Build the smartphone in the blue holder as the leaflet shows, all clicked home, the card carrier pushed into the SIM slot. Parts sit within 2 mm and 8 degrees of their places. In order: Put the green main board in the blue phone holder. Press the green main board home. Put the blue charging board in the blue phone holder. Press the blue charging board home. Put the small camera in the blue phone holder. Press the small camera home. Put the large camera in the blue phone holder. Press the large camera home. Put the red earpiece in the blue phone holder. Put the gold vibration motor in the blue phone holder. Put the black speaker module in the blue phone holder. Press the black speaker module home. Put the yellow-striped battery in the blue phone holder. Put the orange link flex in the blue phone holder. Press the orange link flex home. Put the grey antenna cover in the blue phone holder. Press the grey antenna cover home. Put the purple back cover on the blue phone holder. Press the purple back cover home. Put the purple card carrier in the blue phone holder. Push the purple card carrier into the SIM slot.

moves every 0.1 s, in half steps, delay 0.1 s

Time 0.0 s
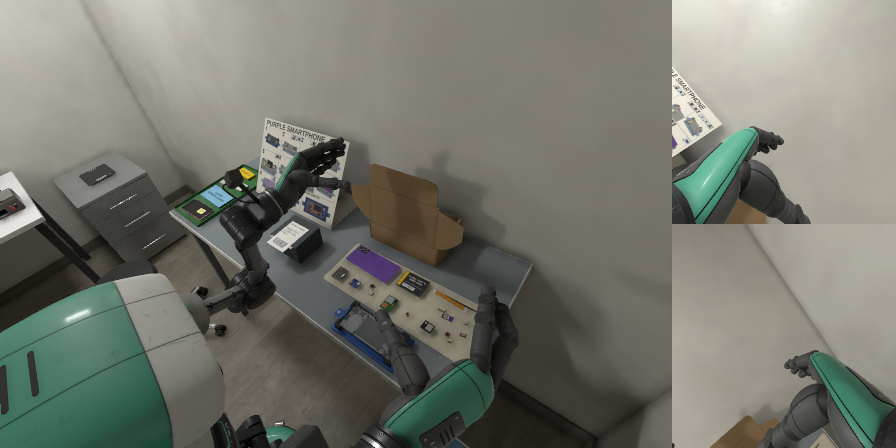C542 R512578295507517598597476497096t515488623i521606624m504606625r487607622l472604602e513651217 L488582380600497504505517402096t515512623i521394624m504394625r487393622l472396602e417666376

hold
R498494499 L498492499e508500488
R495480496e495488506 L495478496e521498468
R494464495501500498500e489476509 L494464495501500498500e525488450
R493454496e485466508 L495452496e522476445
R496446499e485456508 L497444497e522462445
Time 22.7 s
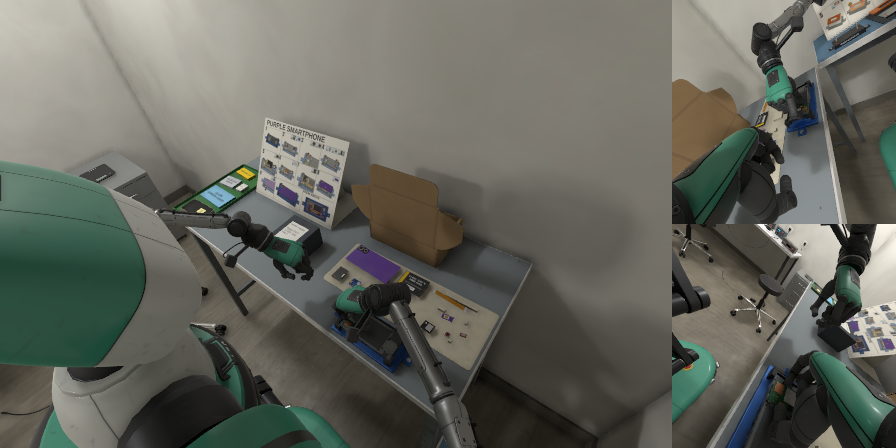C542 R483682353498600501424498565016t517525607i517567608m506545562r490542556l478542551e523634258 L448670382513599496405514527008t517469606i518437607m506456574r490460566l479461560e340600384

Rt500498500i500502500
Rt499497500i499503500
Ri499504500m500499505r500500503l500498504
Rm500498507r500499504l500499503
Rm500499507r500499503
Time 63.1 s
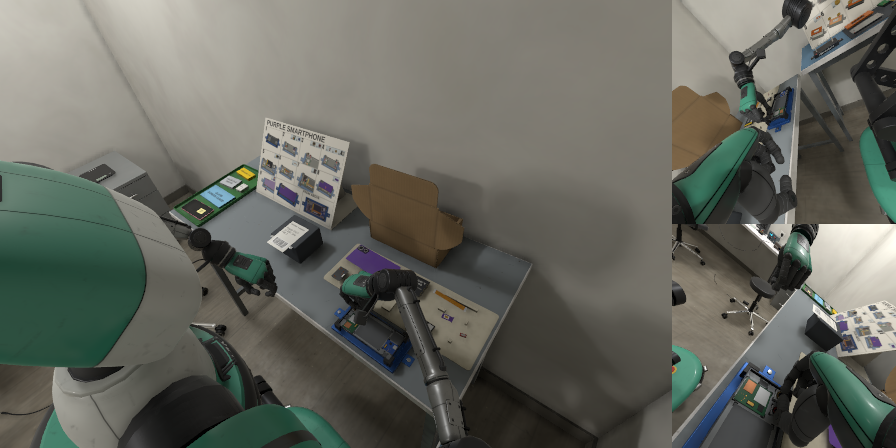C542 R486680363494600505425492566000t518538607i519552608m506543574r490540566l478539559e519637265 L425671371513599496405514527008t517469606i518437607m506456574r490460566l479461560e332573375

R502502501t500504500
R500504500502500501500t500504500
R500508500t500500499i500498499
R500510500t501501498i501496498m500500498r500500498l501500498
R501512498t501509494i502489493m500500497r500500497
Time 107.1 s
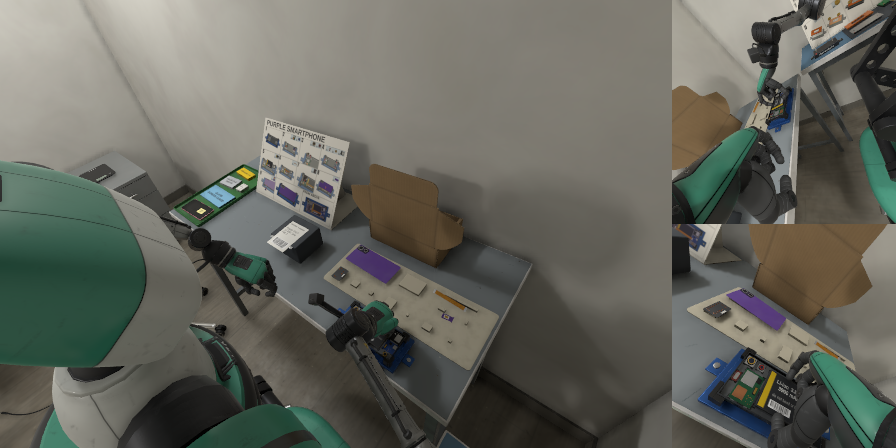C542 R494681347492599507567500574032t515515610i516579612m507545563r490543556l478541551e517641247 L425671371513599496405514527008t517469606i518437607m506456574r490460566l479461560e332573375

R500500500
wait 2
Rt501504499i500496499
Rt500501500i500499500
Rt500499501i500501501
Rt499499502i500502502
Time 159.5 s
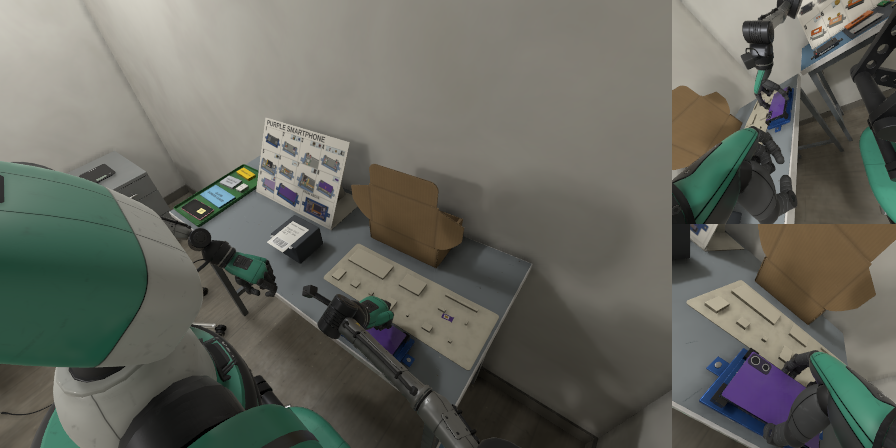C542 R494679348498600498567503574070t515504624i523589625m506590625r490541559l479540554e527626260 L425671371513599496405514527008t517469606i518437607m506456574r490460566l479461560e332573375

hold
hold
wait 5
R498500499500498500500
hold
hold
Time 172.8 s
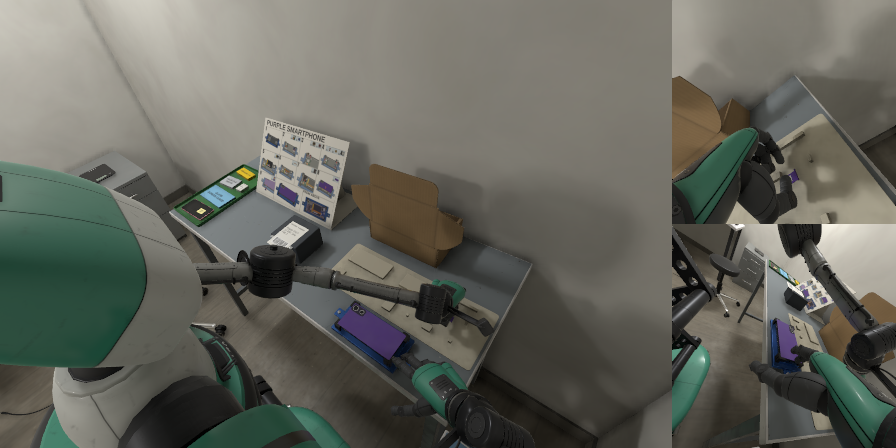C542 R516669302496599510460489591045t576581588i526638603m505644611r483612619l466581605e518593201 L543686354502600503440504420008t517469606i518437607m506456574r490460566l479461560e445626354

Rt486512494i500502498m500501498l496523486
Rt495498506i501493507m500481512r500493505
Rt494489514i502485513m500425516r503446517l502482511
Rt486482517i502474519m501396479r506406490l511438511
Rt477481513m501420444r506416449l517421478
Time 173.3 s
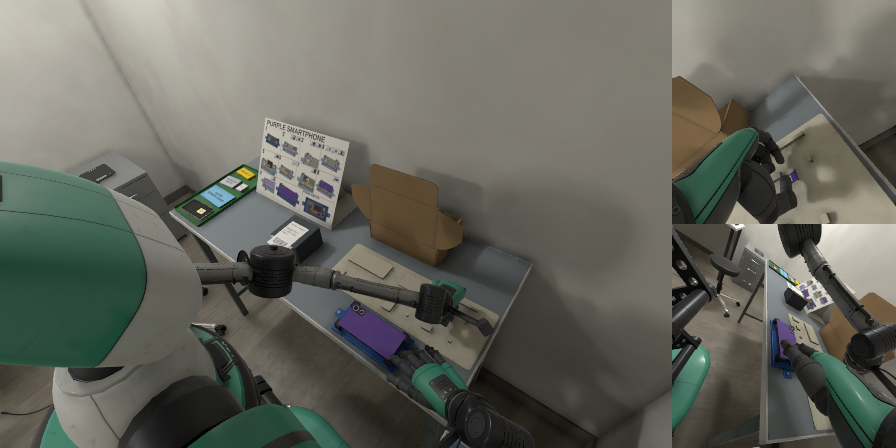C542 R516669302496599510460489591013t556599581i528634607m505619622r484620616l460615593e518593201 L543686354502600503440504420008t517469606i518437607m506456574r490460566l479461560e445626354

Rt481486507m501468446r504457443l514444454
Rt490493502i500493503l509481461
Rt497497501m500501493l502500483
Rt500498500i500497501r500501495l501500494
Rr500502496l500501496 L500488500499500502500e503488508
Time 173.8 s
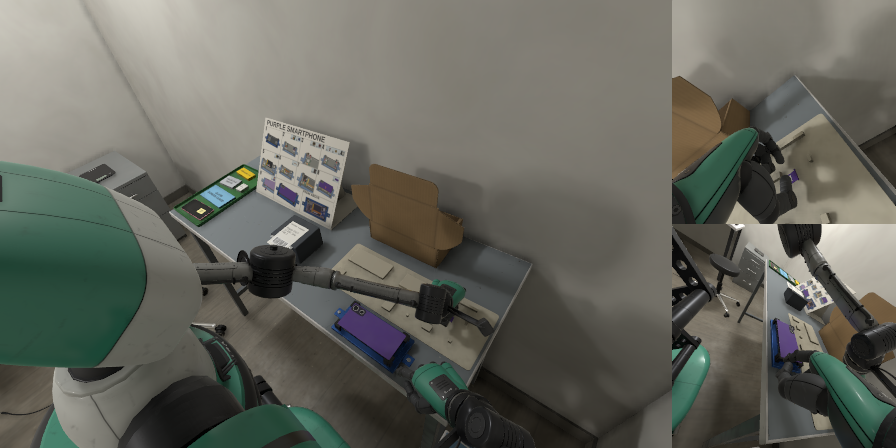C542 R516669302496599510460489591000t533579595i529611621m505540565r490536563l478537558e518593201 L543686354502600503440504420008t517469606i518437607m506456574r490460566l479461560e444626354

Rt500499500 L500470497495500503500e506476518
Rl500500499 L499470492488502505500e507472517
L499492486481502510500e509476505
L498512487482500508500e508484497
L501522493e507494495
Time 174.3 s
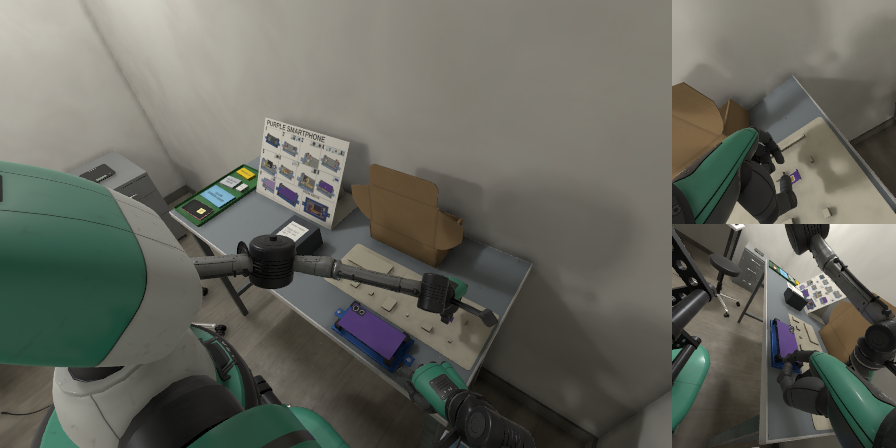C542 R516670302496599510460489591000t533578595i529610621m506540564r490538559l478537554e518593201 L543682351497600493440492421008t517469606i518437607m506456574r490460566l479461560e446620356

L501516498e504494495
L500510500e503494500
hold
hold
hold
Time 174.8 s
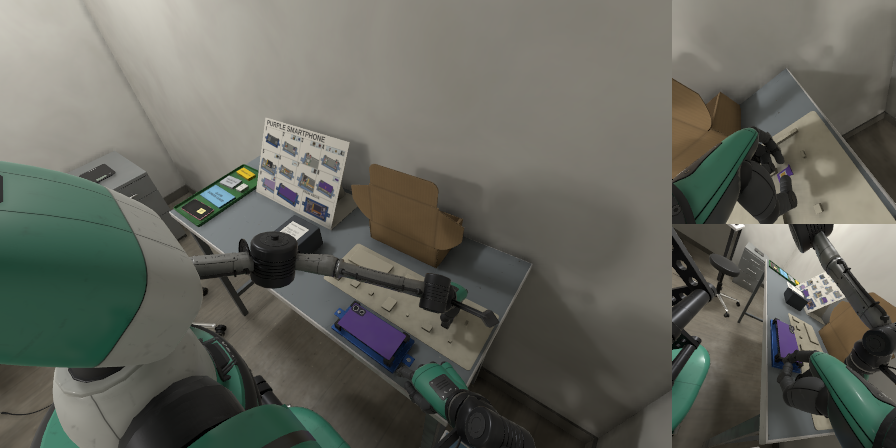C542 R516670302496599510460489591000t533578595i529610621m506540564r491538559l478537554e518593201 L543685350497599491440490421008t517469606i518437607m506456574r490460566l479461560e447619356

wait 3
L499506502
L500514500
L500514500
L500510500
L500506500
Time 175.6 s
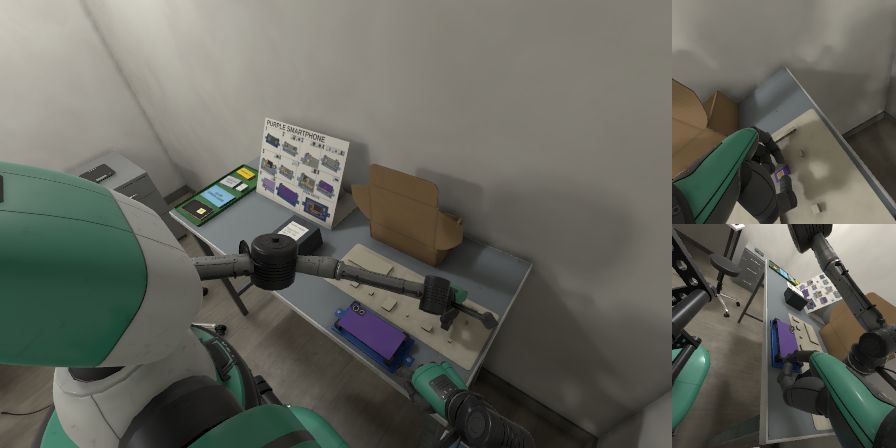C542 R516669302496599510460489591000t533578595i529610621m506540564r490538559l478537554e518593201 L543687350496599490440490421008t517469606i518437607m506456574r490460566l479461560e447620355

hold
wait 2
Lt500495500i500505500
hold
hold
Li500505500
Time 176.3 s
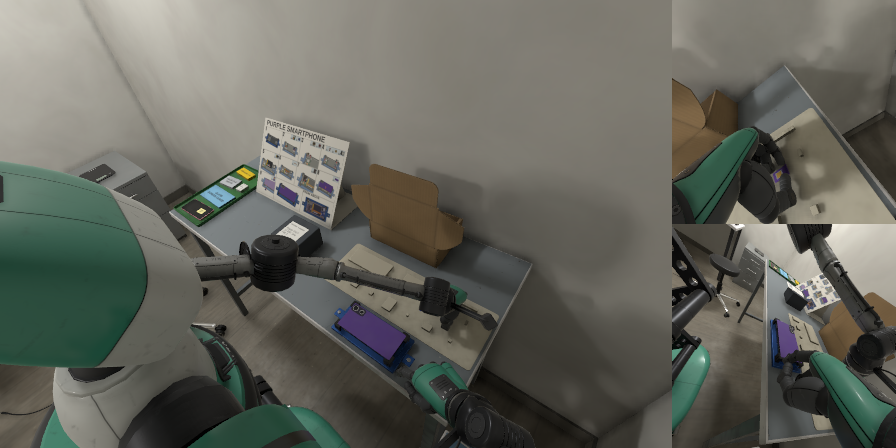C542 R516669302496599510460489591000t533578595i529610621m506540564r490538559l478537554e518593201 L543688350497599491440490421003t517466606i518440608m506456574r490460566l479461560e447620355

hold
Lt500499500i500505500
Lt500498500i500505500
Lt500497501
Lt500497500
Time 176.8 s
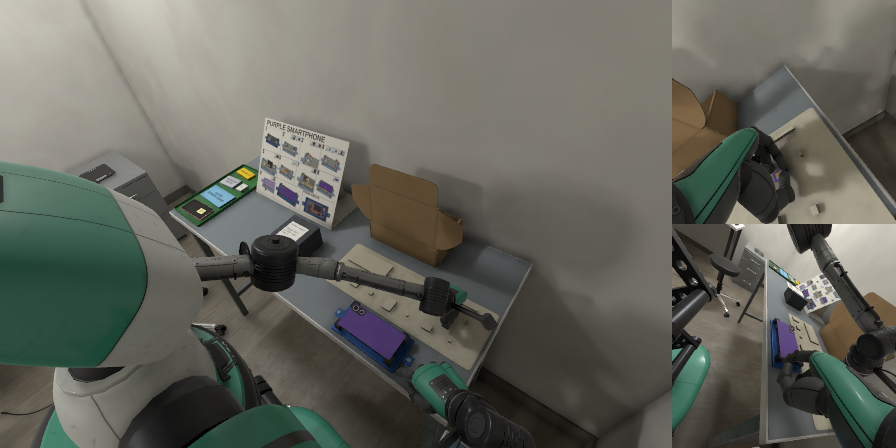C542 R516669302496599510460489591000t533578595i529610621m506540564r491538559l478537554e518593201 L543688350497599491440490421000t517463606i519447608m506456574r490460566l479461560e447620355

Lt500496500i500502500
Lt500496500
Lt500500499i500502499
Lt501498498i501504497m500500498r500499498l500499499
Li501504498m500500497r500500497l500500498
Lm500500497r500500497l501500497
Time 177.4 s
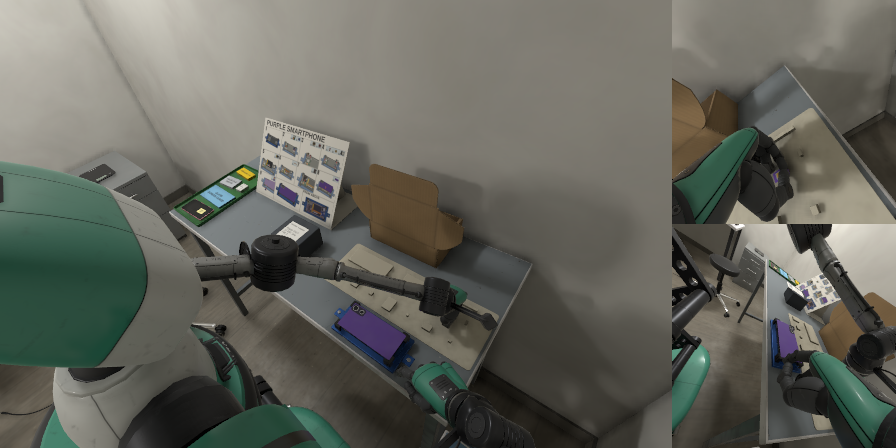C542 R516669302496599510460489591000t533578595i529610621m506540564r490538559l478537554e518593201 L543688350497599491440490421000t517460606i519449608m506456573r490460565l479461559e447620355

Lt500498499i500501499l501500499
Lt500503500i499495499m500500501r500500501
Lt500508502i498489500m500500502r500500502l500500502
Lt500509501i498488500r500500502
Lt500506500m500500502r500500502l500500502
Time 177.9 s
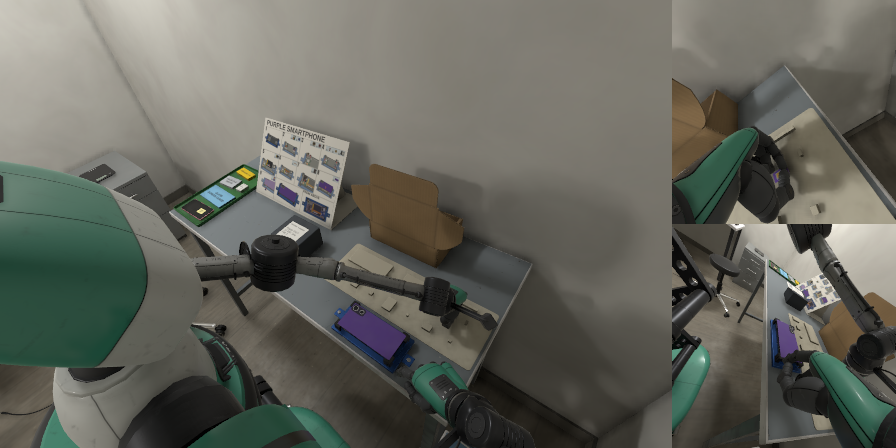C542 R516669302496599510460489591000t533578595i529610621m506540564r491538559l478537554e518593201 L543688350497599491440490421001t517465607i518442608m507456573r490460565l479461558e447620355

hold
hold
hold
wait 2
L500490500
L500478500
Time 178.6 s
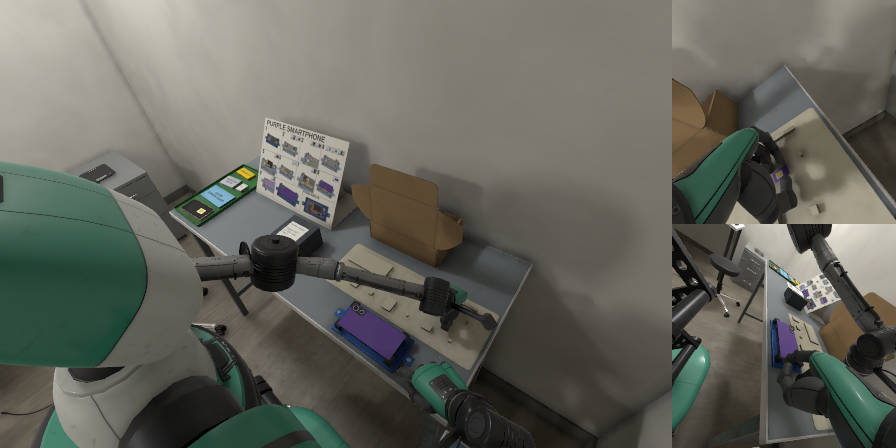C542 R516669302496599510460489591000t533578595i529610621m506540564r490538559l478537554e518593201 L543688350496599491440490421008t517469606i518436608m507456574r490460566l479461560e447620355

L499470502
L499470502
L500480500
hold
hold
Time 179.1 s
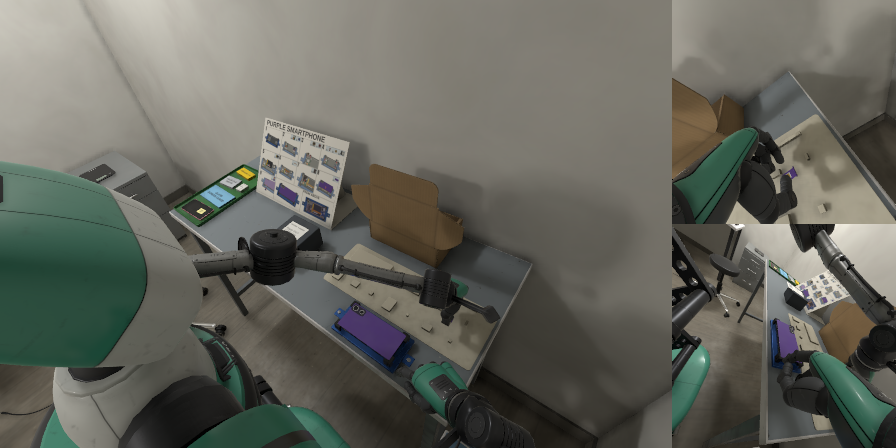C542 R516669302496599510460489591000t533578595i529610621m506540564r491538559l478537554e518593201 L543682351497599491440490421008t517469606i518436608m507456574r490460566l479461560e447618357

hold
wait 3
L499494504508500497500
L498490511517500493500
L498502514517500493500
L499518513514500493500
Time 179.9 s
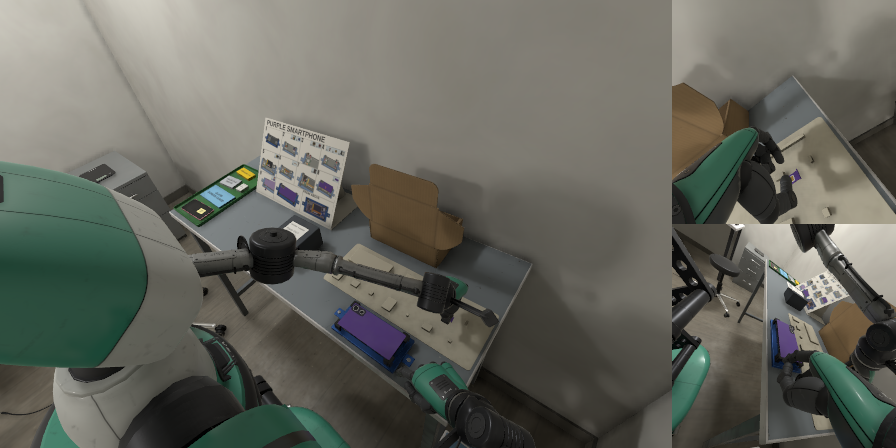C542 R516669302496599510460489591000t533578595i529610621m506540564r491538559l478537554e518593201 L543681352500600498439498420008t517469606i518436608m507456574r490460566l479461560e447618358

L502524507
L502520501
L500510500
hold
hold
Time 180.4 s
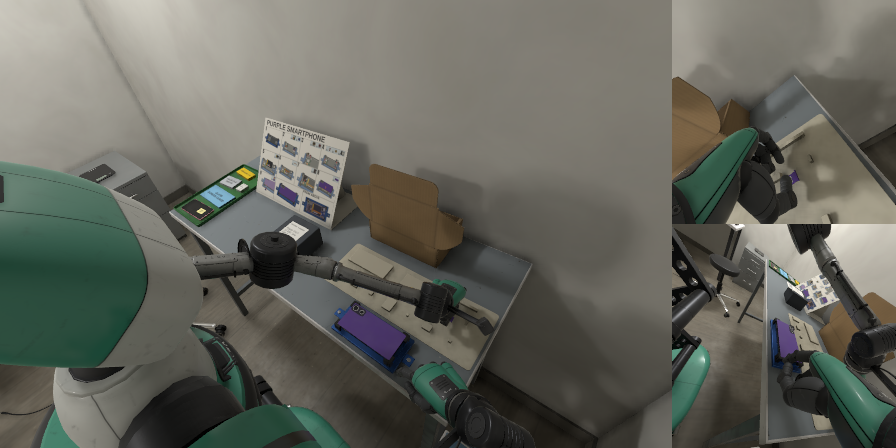C542 R516669302496599510460489591000t533578595i529610621m506540564r491538559l478537554e518593201 L543686354502600502439503420008t517469606i518436608m507456574r490460566l479461560e446620357

hold
L500500500
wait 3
L498510496
L497520492
L497522492
L498516493
L500508497
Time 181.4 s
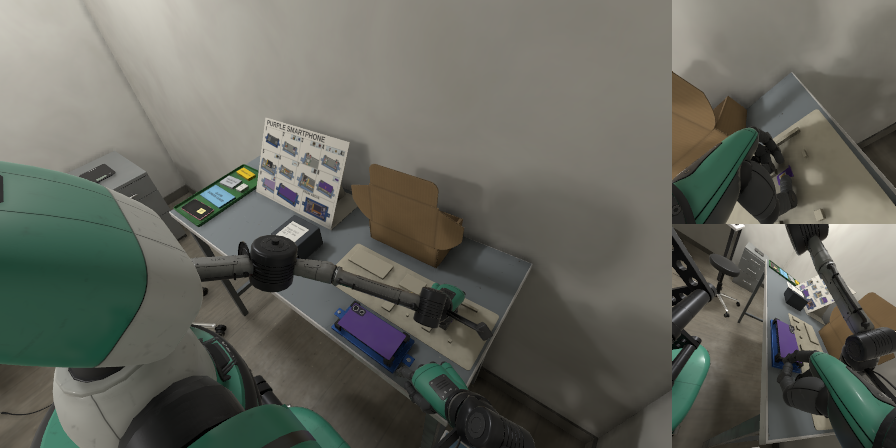C542 R516670302496599510460489591000t533578595i529610621m506540564r490538559l478537554e518593201 L543689352502600502439503420008t517469606i518436608m507456574r490460566l479461560e446622355

hold
hold
Lt501496500i501505500
L500502500499498502500
R500500500 L499502502497498503500i501505500
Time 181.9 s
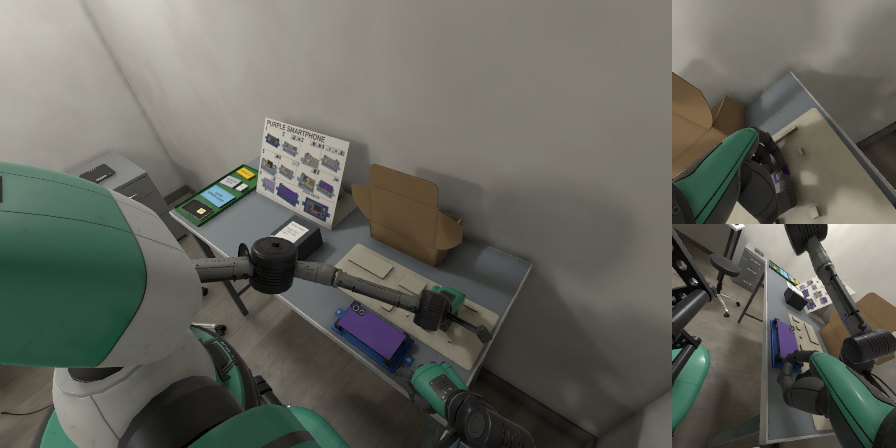C542 R516669302496599510460489591000t533578595i529610621m506540564r490538559l478537554e518593201 L543690352502600502440502420004t517467606i518439608m507456574r490460566l479461560e446622355

Li500505500
Lt500501500i499500500
Lt500500499i500502499m500500499r500500499l500500499
Lt500499499m500500497r500500497l500500497
L498492499t500498499i501503499
L498476499m500500497r500500497l501500497
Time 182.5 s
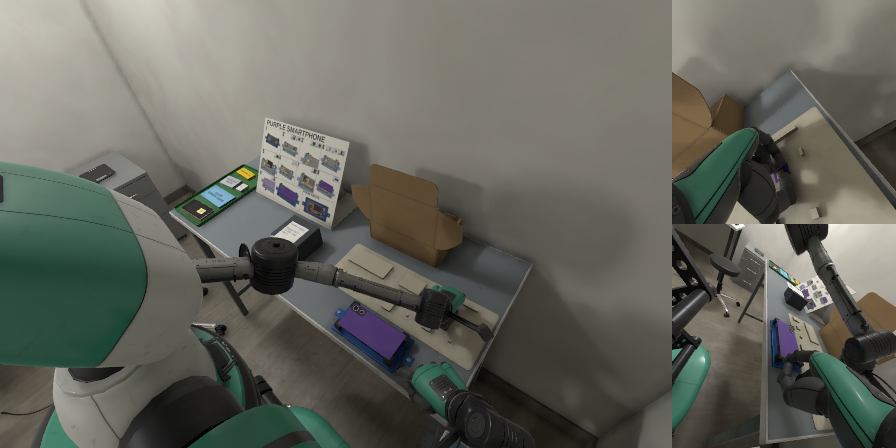C542 R516670302496599510460489591000t533578595i529610621m506540564r490538559l478537554e518593201 L543690352501600501440501420003t518466606i518441607m507456573r490460565l479461559e447622354

L496456499500504500500t500497499i500504499m500500497r500500497l501499498
L487440499500508500500m500500497r500500497l501499498
L473442495500518500500m500500497r500500497l500500498e473482561
L457462492497530500500m500500497r500499498l500500498e458488572
L444482491499536502500
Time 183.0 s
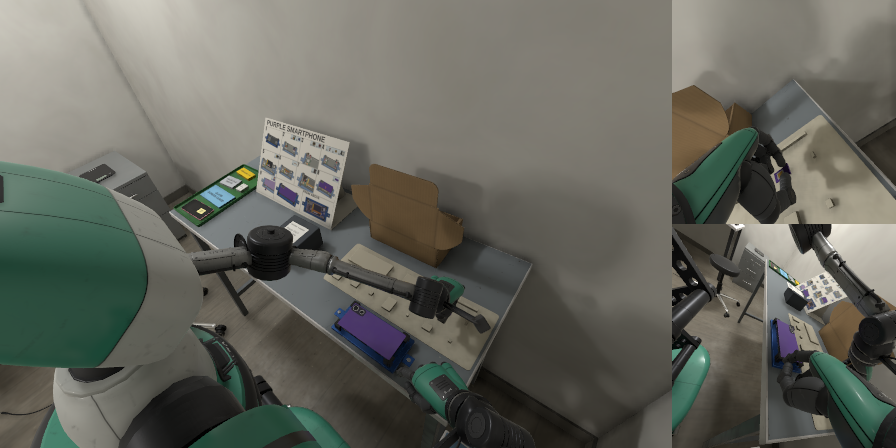C542 R516670302496599510460489591000t533578595i529610621m506540564r491538559l478537554e518593201 L539677351502600501432502426002t518466606i518442608m507456567r491460560l479460554e441618368

L441494491499538502500
L443500490499538502500m500500499r499499499l500499499
L444502488497538503500
L444502488496540502500
L443502490497540500500
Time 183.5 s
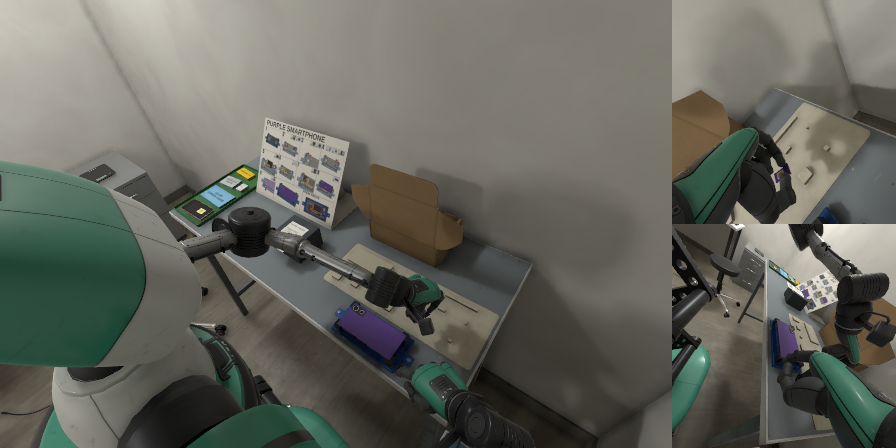C542 R516670302496599510460489591000t533578595i529610621m506540564r490538559l478537554e518593201 L525676349502600500413502451002t518466606i518442608m507456565r490459559l479459553e428619380

L443502490499538502500e445488542
L443502490497538503500
L444500491496538502500
L444500491497540500500
L444500491499540502500
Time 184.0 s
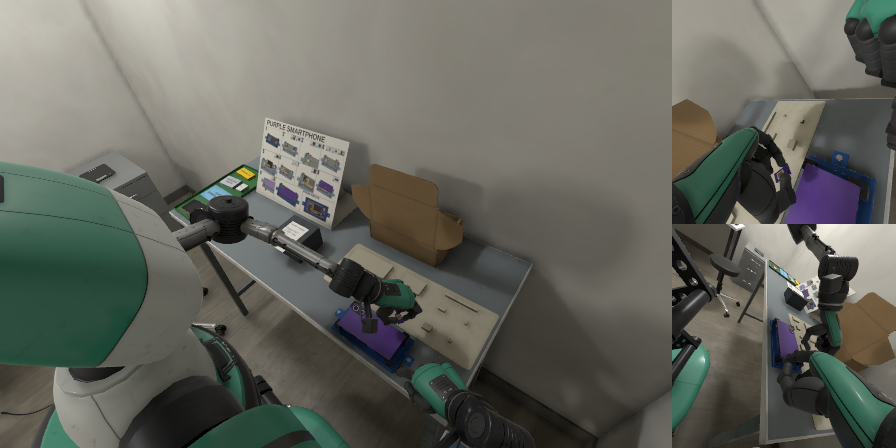C542 R516670302496599510460489591000t533578595i529610621m506540564r491538559l478537554e518593201 L510676346502600498401502485002t518466606i518442608m507456565r490459559l479459553e413617391

L444500491499538502500
L444500491497538500500
L444500491497538500500e455474519
L445500490499538502500
L444500488497538503500
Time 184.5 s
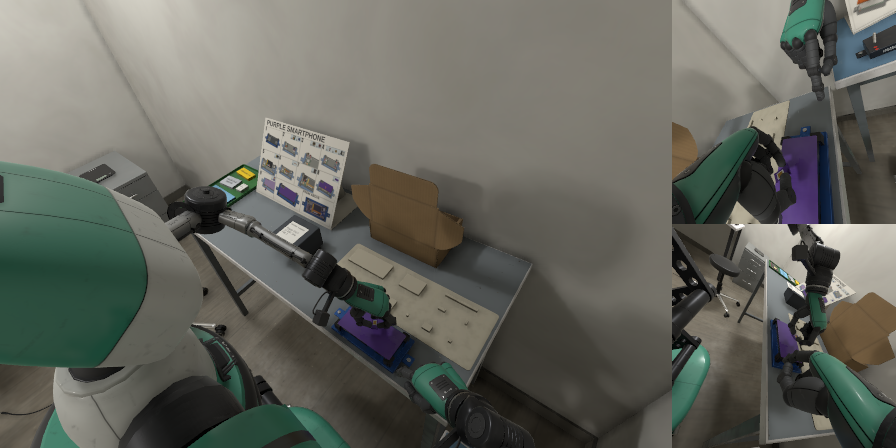C542 R516670302496599510460489591000t533578595i529610621m506540564r491538559l478537554e518593201 L493675344502600497403503524002t518466606i518442608m507456565r490459559l479459553e398611397

L443500490497538503500
L444498491497538500500
L444500491497538500500
L444502491499538502500
L454512495499534502500
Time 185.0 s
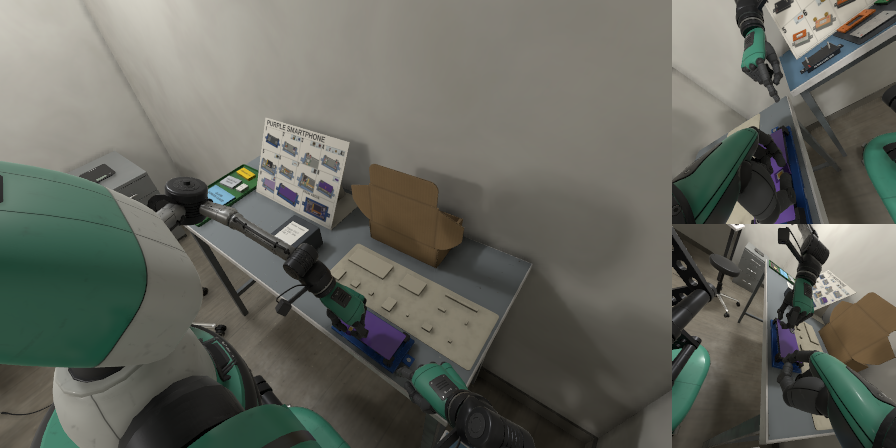C542 R516670302496599510460489591000t533578595i529610621m506540564r490538559l478537554e518593201 L480675341501600496416503553002t518466606i518442608m507456565r490459559l479459553e389606399

L473532500499524502500
L491542508499514502500
L501536508e510508498
L505520507
L505508504
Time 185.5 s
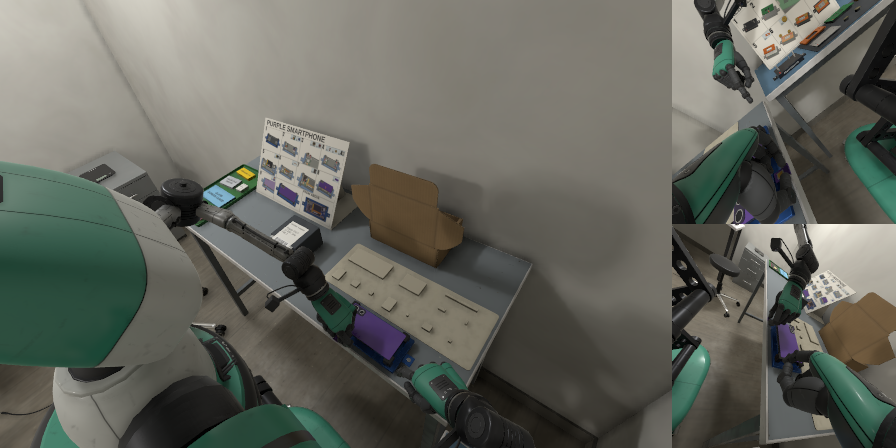C542 R516670302496599510460489591000t533578595i529610621m506540564r491538559l478537554e518593201 L473683342500600495427504569002t518466606i518442608m507456565r490459559l479459553e387607399

hold
hold
hold
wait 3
L504498501
L507498504497498500500
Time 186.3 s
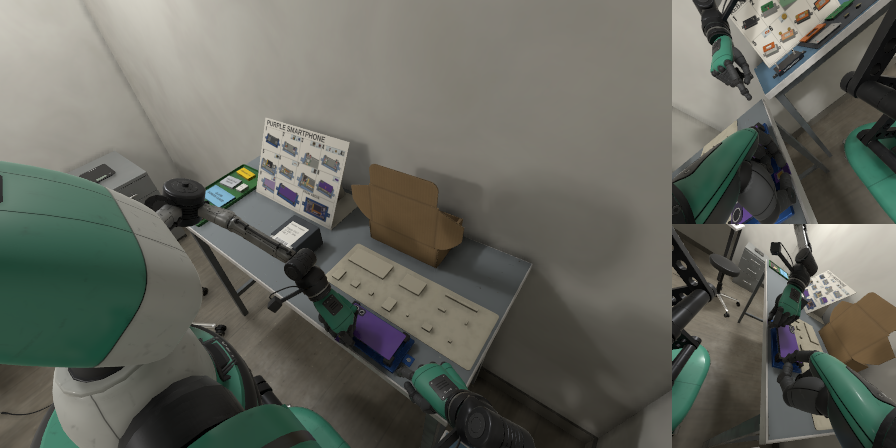C542 R516670302496599510460489591000t533578595i529610621m506540564r490538559l478537554e518593201 L474684342500600495427503568002t518466606i518442608m507456565r490459559l479459553e387608399

L506498502
L503498500
hold
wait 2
L502500501
L503500503500502503500
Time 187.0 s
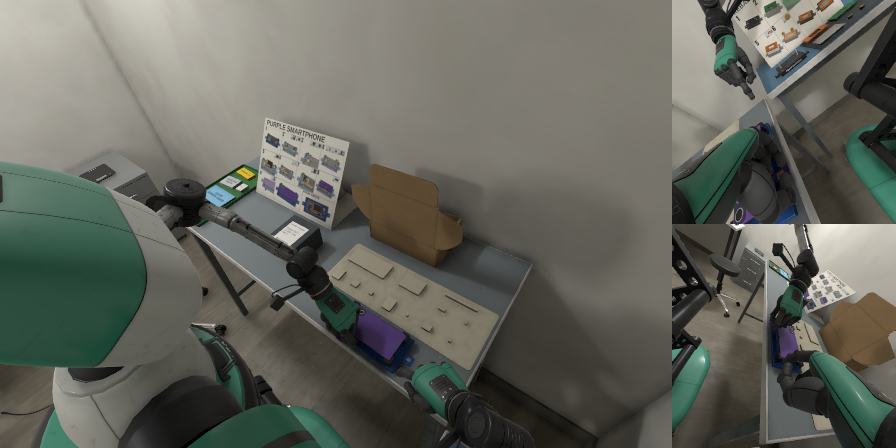C542 R516670302496599510460489591000t533578595i529610621m506540564r490538559l478537554e518593201 L475683342500600494427504568002t518466606i518442608m507456565r490459559l479459553e388608399

hold
L502500501
L502500501
L503500503
hold
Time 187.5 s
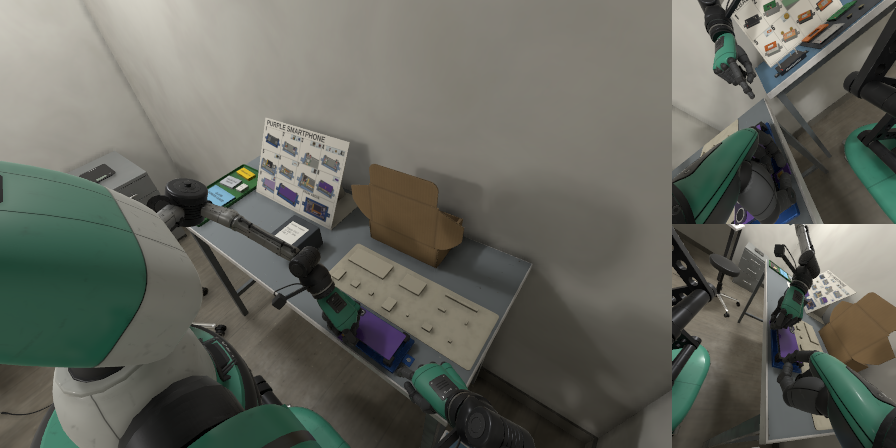C542 R516670302496599510460489591000t533578595i529610621m506540564r490538559l478537554e518593201 L476684343499600494427503568002t518466606i518442608m507456565r490459559l479459553e389608399

L500498503
hold
hold
hold
hold
hold
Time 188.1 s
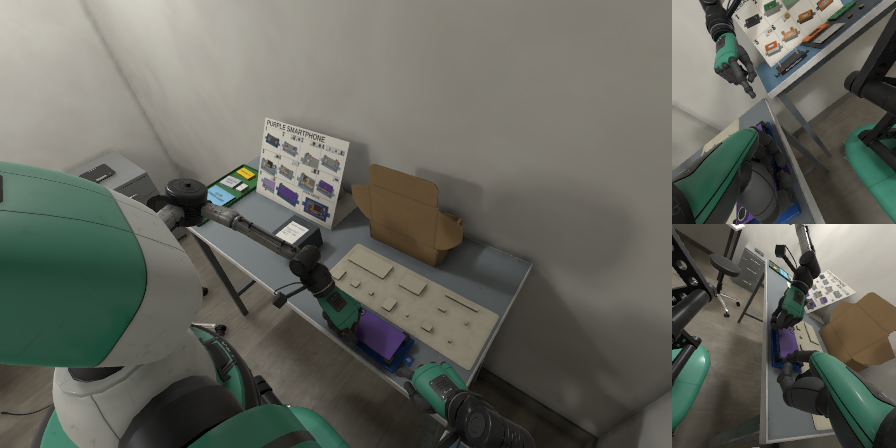C542 R516670302496599510460489591000t533578595i529610621m506540564r490538559l478537554e518593201 L476683343499600494427503568002t518466606i518442608m507456565r490459559l479459553e389608399

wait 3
Re502498501
Re502496501 L500500500
Re502498501
Re501500498
Re501500498
Re501498498
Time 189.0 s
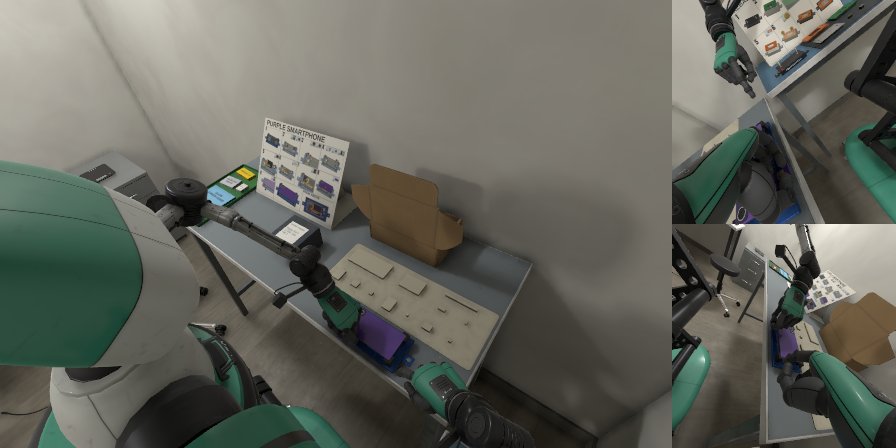C542 R516670302496599510460489591000t533578595i529610621m506540564r491538559l478537554e518593201 L476684343499600494427503568002t518466606i518442608m507456565r490459559l479459553e389607399

Re501498498
Re501498498
Re509472511
hold
Re514466515
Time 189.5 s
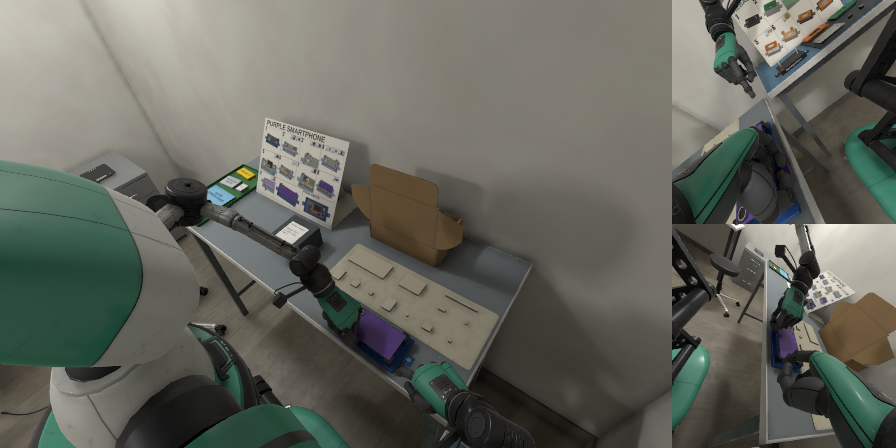C542 R517669302496599510460489591000t533578595i529610621m506540564r490538559l478537554e519592201 L476683343499600494427503568002t518466606i518442608m507456565r490459559l479459553e389607399

R497500503e517460520
R496496505e519452527
Re519448530
Re519450533
R496500502e513456527
